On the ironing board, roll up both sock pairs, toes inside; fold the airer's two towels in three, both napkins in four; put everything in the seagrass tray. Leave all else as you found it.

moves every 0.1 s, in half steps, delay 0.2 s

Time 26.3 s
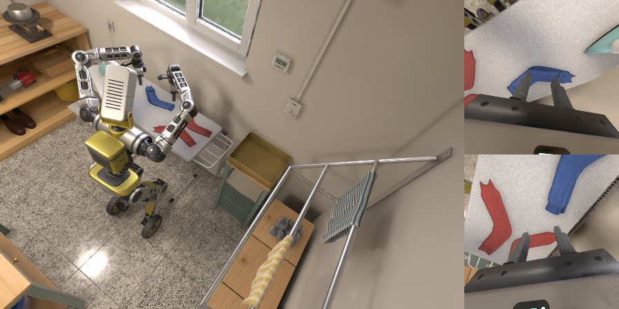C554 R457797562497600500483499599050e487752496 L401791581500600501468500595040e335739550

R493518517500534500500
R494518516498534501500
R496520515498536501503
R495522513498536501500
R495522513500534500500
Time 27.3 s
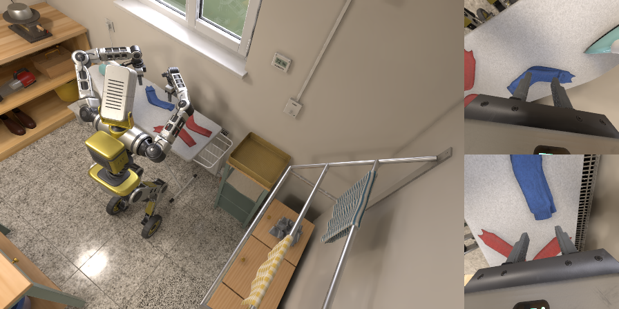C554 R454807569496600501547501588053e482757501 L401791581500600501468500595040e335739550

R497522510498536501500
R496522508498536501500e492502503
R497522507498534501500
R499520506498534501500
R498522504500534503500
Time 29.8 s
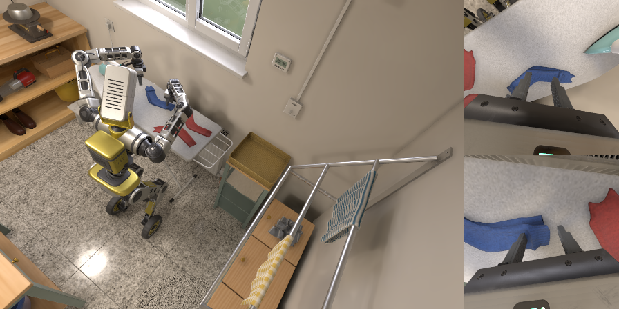C554 R452831573493600502597507475062e479765505 L401791581500600501468500595040e335739550

R500508500
R500506500
hold
hold
R500502500
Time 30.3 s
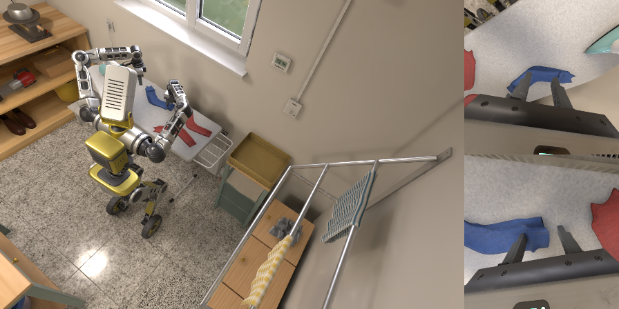C554 R452833573493600502597507476062e479766505 L401791581500600501468500595040e335739550

R500504500
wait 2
R498504501500500500494
R497504502
R494504502501500502488
R492504503
R491504501501500502495
R490504502500500503500
R490504502500500503494
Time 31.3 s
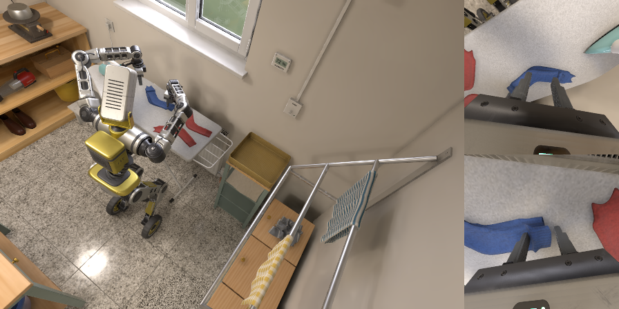C554 R452833574493600502597507475050e479766505 L401791581500600501468500595040e335739550

R490504502501500504500
R491504501502500503495
R490504502501500504500
R490504502501500504494
R490504502
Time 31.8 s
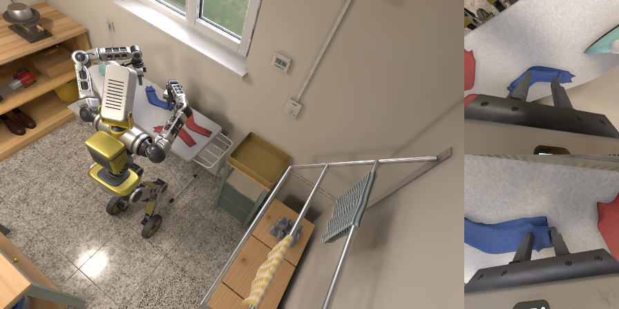C554 R450833574491600503596509475036e479767506 L401791581500600501468500595040e335739550

R491502501500500500495
R490502502499500498500
R492502503499500496495
R494502502499500496500
R496500501499500496494
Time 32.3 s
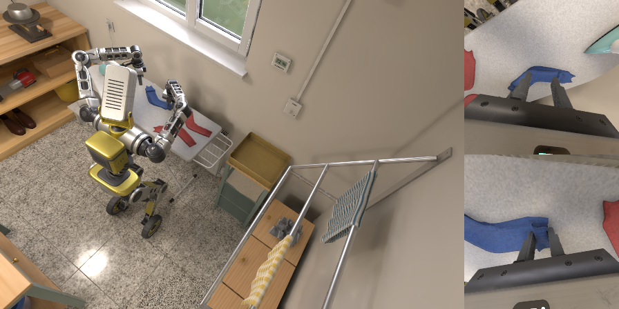C554 R448833575490599502596510475025e478767506 L401791581500600501468500595040e335739550

R494500502498500494500
R494502502497500492493
R491502501498500494493
R494502502499500496500
R496502501
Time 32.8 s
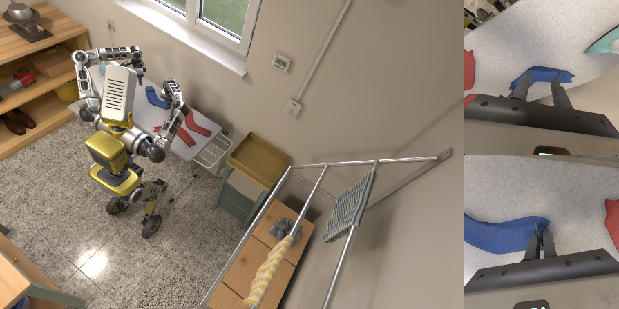C554 R447833575495600501597505475008e474767507 L401791581500600501468500595040e335739550

hold
hold
R498502501
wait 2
R497496502
R495488503
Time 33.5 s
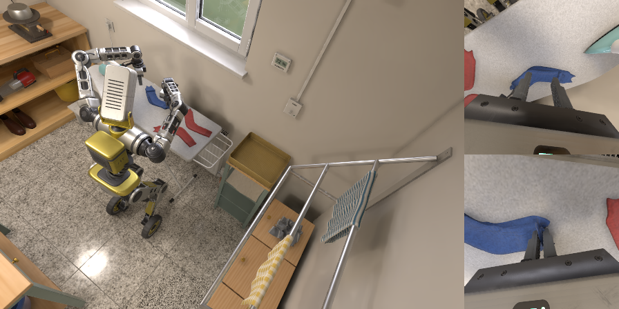C554 R446833575497600501597503475008e472767508 L401791581500600501468500595040e335739550

R493482505
R496478505
R496476505
R495474506
R495472506
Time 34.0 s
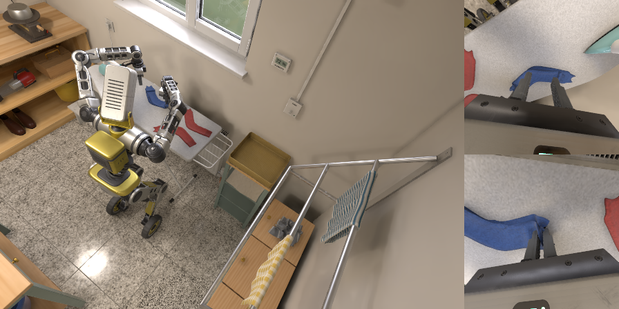C554 R445829576497600501597503475008e471766508 L401791581500600501468500595040e335739550

R495470506
R495468506
R493466507
R493464507
R492462506
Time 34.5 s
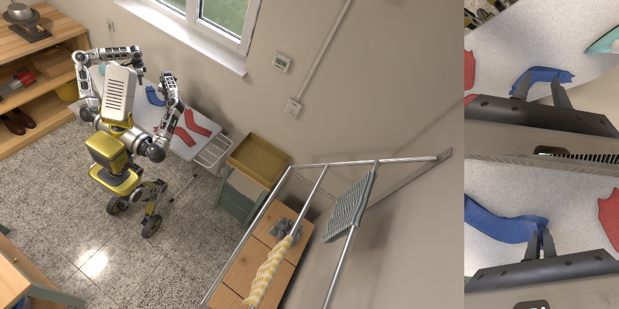C554 R443821578497600501597503475008e467764509 L401791581500600501468500595040e335739550

R495460506
R495462506
R498476504
hold
hold
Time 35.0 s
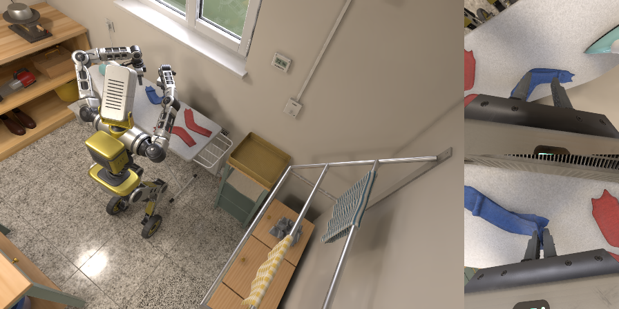C554 R441811580497600501597503475008e461762509 L401791581500600501468500595040e335739550

hold
hold
R500482503502490496500
R497464507507478493500
R497454510510472490500
R497454510511470488500
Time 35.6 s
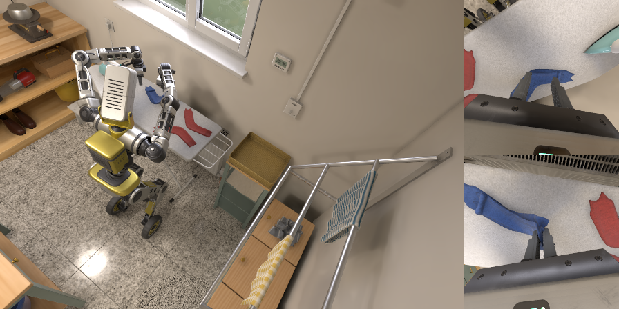C554 R442808580499600502598501480008e460761509 L401791581500600500468500595040e335739550

R499454508511468488500
R500452507512468489500
R503452508510470490500
R503452508510470490500
R500452507511468488500
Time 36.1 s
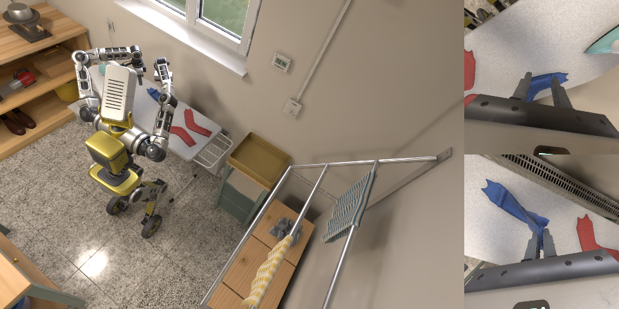C554 R441796582507599513599492507008e458754507 L401791581500600500468500595040e335739550

R502450506511468488500
R502450506512468489500
R505450507512470489500
R506450505510470490500
R506450505510468490500
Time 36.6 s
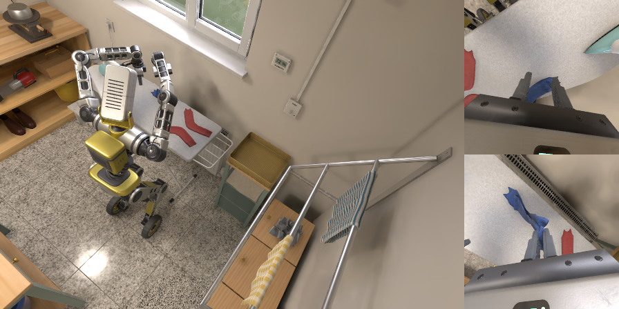C554 R442783584511596526592480534008e458748504 L401791581500600500468500595040e335739550

R508452504512468489500e510468483
R507452503511470488500
R507452503511470488500
R507454503512468489500
R508454501510468490500
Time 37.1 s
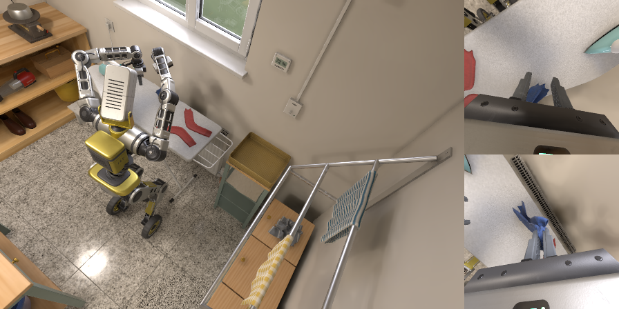C554 R443769585512591539576467556008e460741499 L401791581500600501468500595040e335739550

R510454500510470490500
R510456500512470489500
R510458500511468488500
R509460499511468488500
R507462500510470490500
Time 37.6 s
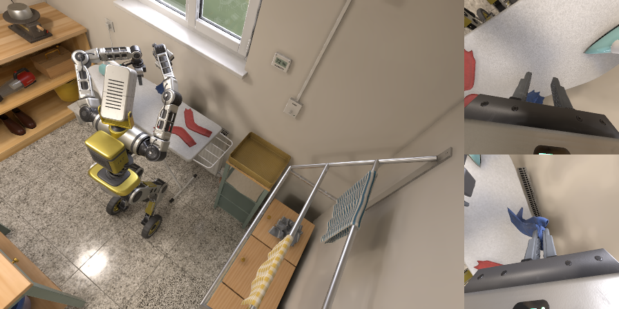C554 R446758585508586551554454570007e465736495 L401791581500600500468500595040e335739550

R510464500510470490500
R510464500512468489500
R510466498512468489500
R508468497512470489500
R508470497511470488500
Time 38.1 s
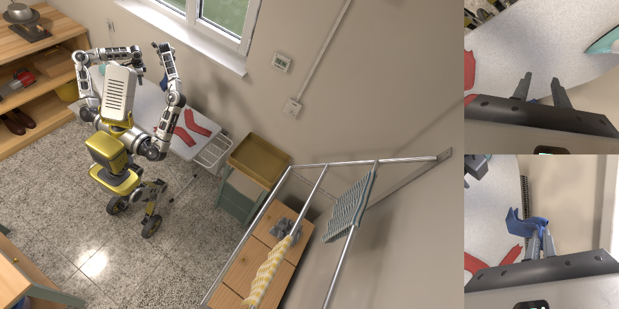C554 R448748585500580560527442577007e471734491 L401791581500600500468500595040e335739550

R506472498511468488500
R506476498510468490500
R506478498510470490500
R504480499509470489500
R504482499509470489500
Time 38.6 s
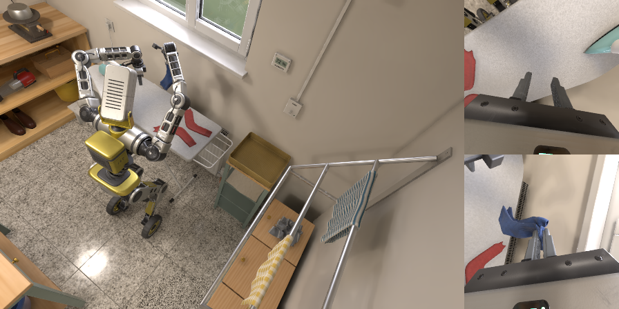C554 R450740585489574567498433574007e477733488 L401791581500600500468500595040e335739550

R502490499507482493500
R502496499503494498500
hold
hold
hold
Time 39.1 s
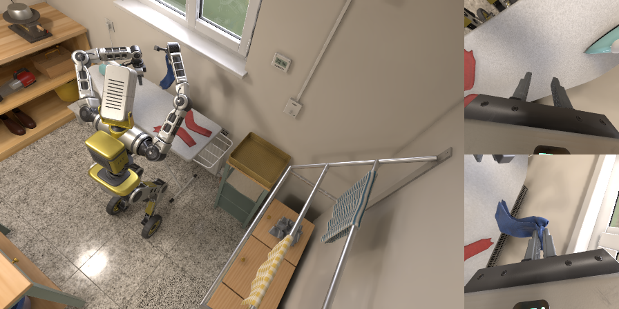C554 R451737584483571569482429568007e480735487 L401791581500600501468500595040e335739550

hold
hold
hold
hold
hold
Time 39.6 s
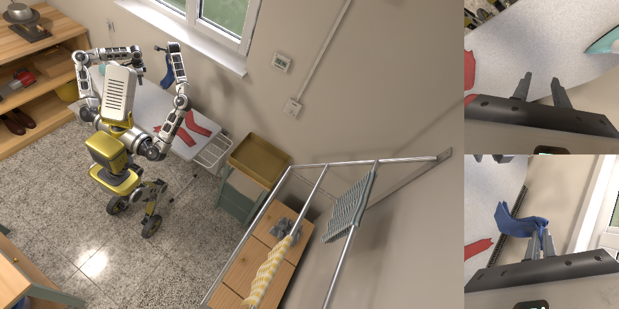C554 R451737584483571569482429568007e480735487 L401791581500600501468500595040e335739550

hold
L504506502500510497500
R500500500500498500500 L510512503503520493500
L512514506503524490500
R502500499500496500500 L512514506503524490500
R502500499500496500500 L512514506504524492500
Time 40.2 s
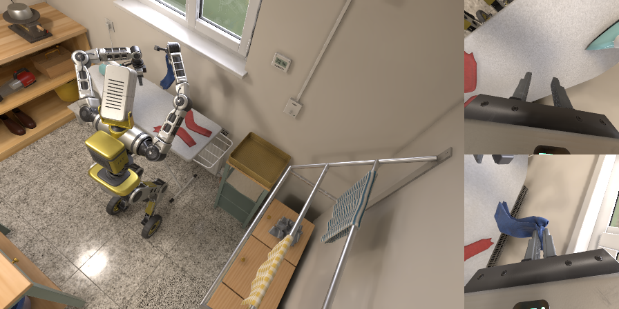C554 R451737584482571568482429568007e480735487 L402792582503600501475500597040e335740551

R504498499500496500500 L512512506506524491500
R503498500500494500500 L510512508507524493500
R503498500500494500500 L510512508507524493500
R504500499500494500500 L510512508507526493500
R504498499500494500500 L510512508507526493503
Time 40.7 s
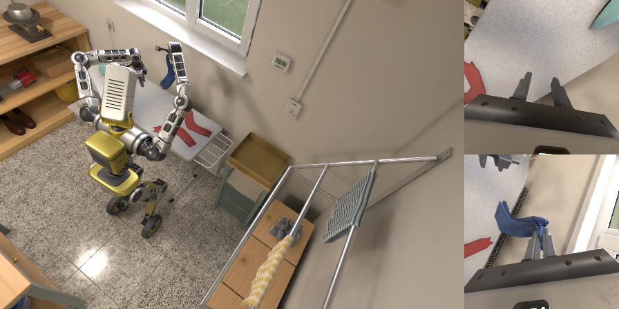C554 R451737584480571568479429568007e480735488 L405796583511599504497496600040e333743552

R504498499500492500500 L510512508507524493500
R504498499500492500500 L509512509508524494500
R506498498500492500500 L509510509510524493500
R506496498500492500500 L510510508510524493500
R504496499500492500500 L509510509511524495500
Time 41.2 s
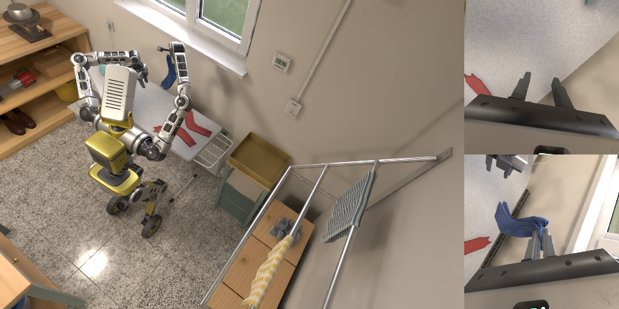C554 R453736584475571566475429566007e481736488 L407799586518598508519489598043e331746554

R504498499500490500500 L509510509511524495500
R504498499500490500500 L509510509511524495500
R506498498500492500500 L509508509511524495500
R503498498500492500500 L509508509514524495500
R503498498500492500500 L509508509514524495500
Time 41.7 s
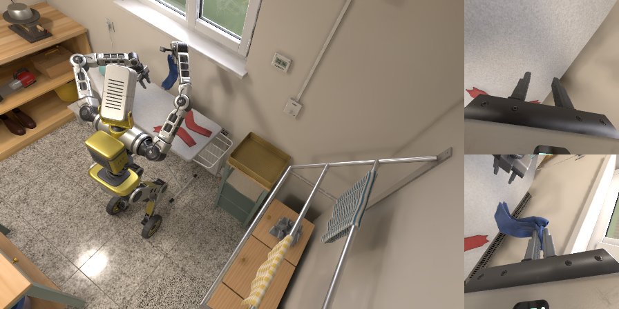C554 R454736584470571564470429564007e480737490 L410802588526596512539478589043e329749554

R504498499500492500500 L509508509514524495500
R504498499500492500500 L507508510512524496500
R504498499500492500500 L507508510515524497500
R506498498500492500500 L509506509515524497500
R506498498500494500500 L507506507516524499500
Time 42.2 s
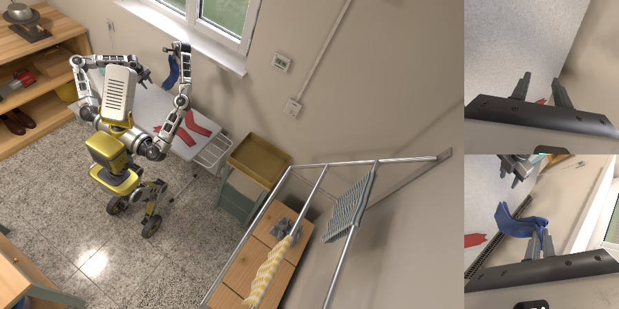C554 R455735583465571562465429562007e479738491 L412804590533593517557466575043e327752555

R504498499500494500500 L509506509516524499500
R502498499500494500500 L507506510518526497500
R502498499500494500500 L506506508518526497500
L507506507518524497500e493500497
R503500500500498500500 L507504507516524499503e497492495
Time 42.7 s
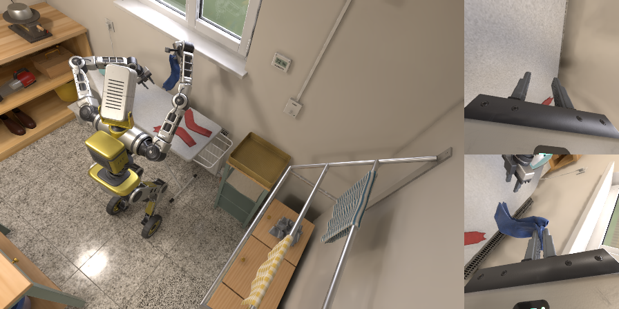C554 R456734583461571559462429559007e477738492 L414805593539589522571455554043e325754555

R503500500 L507504507519524499500
R500500500500498500500 L507504507519524499500
L506504505519524499500
L506502505519524499500
L506502505520524501500
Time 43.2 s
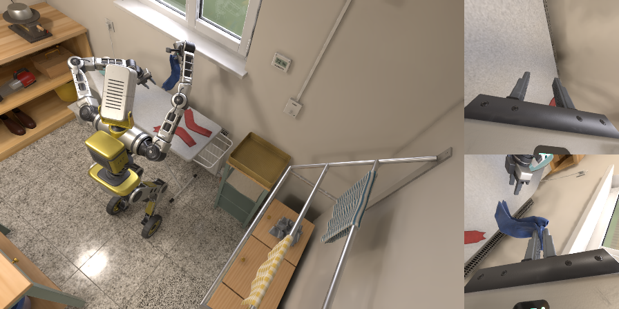C554 R457734583460571558460429558007e476738493 L416807595546585527580447529046e323755555

L506502505520526501500e495500496
L508502504522526500500e497494495
L508502504522524500500
L507502503523524501500
L507502503523524501500
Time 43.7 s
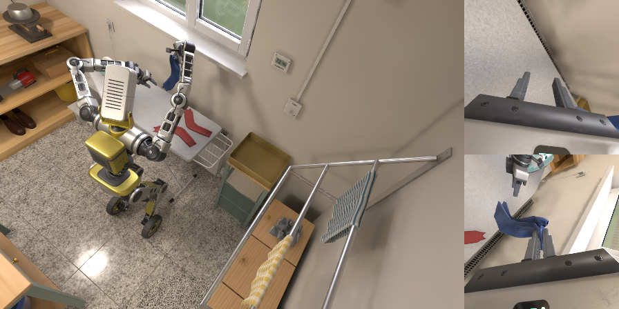C554 R457734583460571558460429558007e475738493 L418807596553579531583445499046e321755554

L506500501523524501500
L506500501523524501500
L507500500523526501500
L509500499523526501500
L508500497524524503500
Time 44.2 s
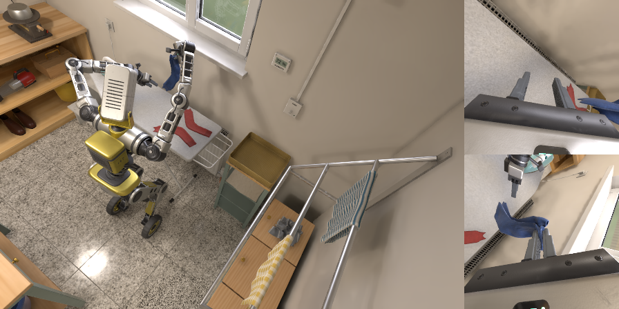C554 R457734583460571558460429558007e476738493 L420807597559573534580449469046e319757554

L508500497526524502500e497492495
L508498497526524502500
L508496494526526502500
L508498494526526502500
L507500495526524502503
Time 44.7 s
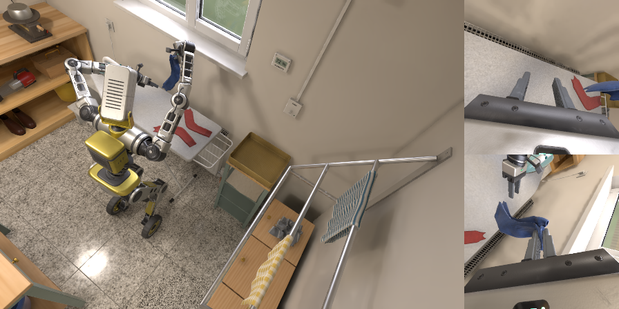C554 R457734583460571558460429558007e476738493 L422807596566566536571461441046e318757553

L507498493526524502500
L508498490526526502500
L506498488528526502500
L506498488528524502500e498492494
L508496487527524501500e501488494
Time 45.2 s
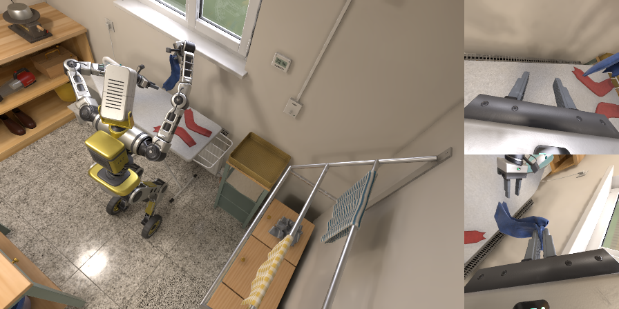C554 R457734583460571558460429558007e476738493 L424807594573559534555479419049e317759553

L509496484527526501500e498496497
L506498484528526502500e494504499
L506498484528524502500
L507498483529524499500
L508498480529526499500
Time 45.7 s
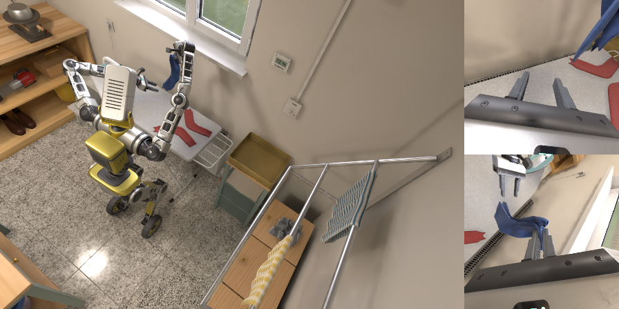C554 R457734583460571558460429558007e476738493 L426806590580552531534503406049e315758552

L507498478530526501500e511466492
L507496478527524501500e521448488
L504498485517516500500e516464489
hold
hold
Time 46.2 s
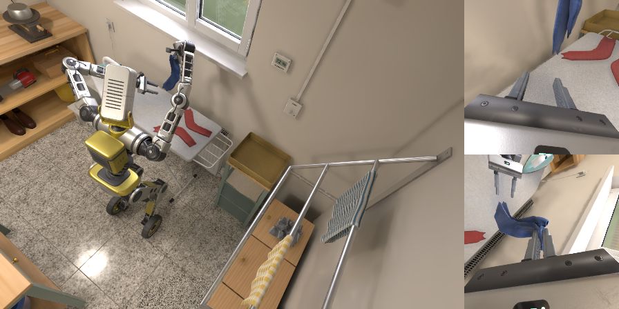C554 R457734583460571558460429558007e476738493 L427805585586544524512528405049e317753550

hold
hold
hold
hold
hold
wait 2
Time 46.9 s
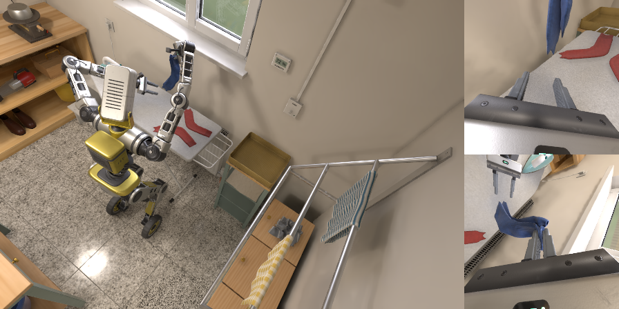C554 R457734583460571558460429558007e475738493 L428805584587544523510531405049e318751550

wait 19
R496498501
R490496500
R484494499
R482494498
R480496499
R477496499
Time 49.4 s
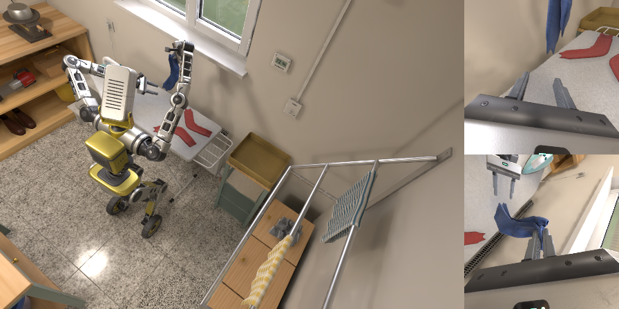C554 R455734583460571558460429558007e474738493 L428805584587544523510531405049e319750550

R474498501
R471500501
R471502501
R472504502
R472508502
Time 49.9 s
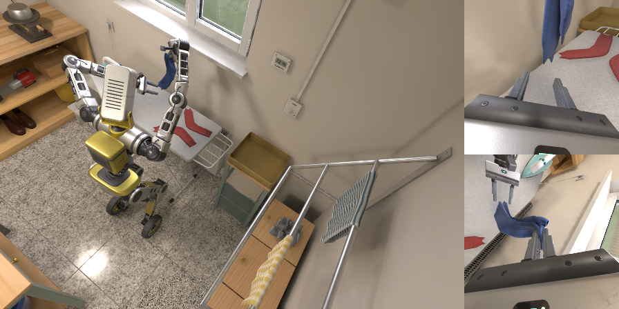C554 R448733583460571558460429558007e473737493 L428805584587544523510531405049e319750550

R471512503
R475514506
R475516506
R475518506
R479520505
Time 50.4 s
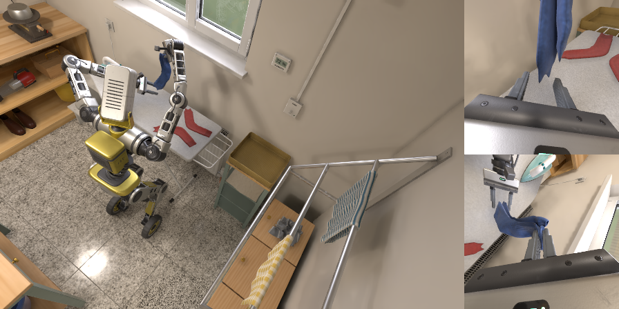C554 R441735584460571558460429558007e474738493 L428805584587544523510531405049e319750550

R482520505
R482520505
R483520504
R486518505
R489516505
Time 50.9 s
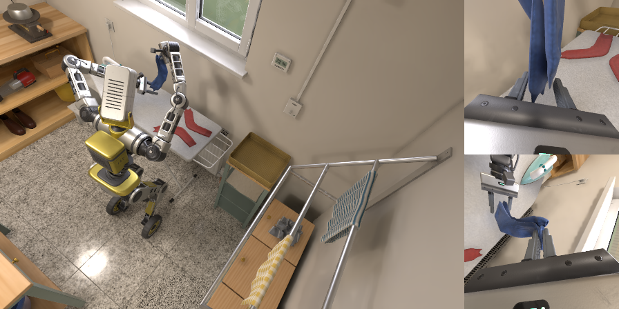C554 R435740585460571558460429558007e475739494 L428805584587544523510531405049e319750550

R489516505
R491514504
R495512503
hold
hold
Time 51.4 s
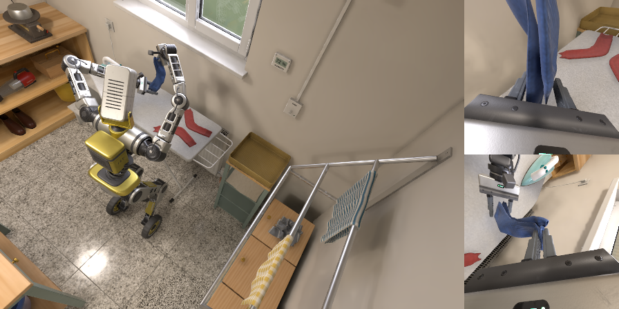C554 R432745586460571558460429558007e476741495 L428805584587544523510531405049e319750550

hold
hold
hold
hold
hold
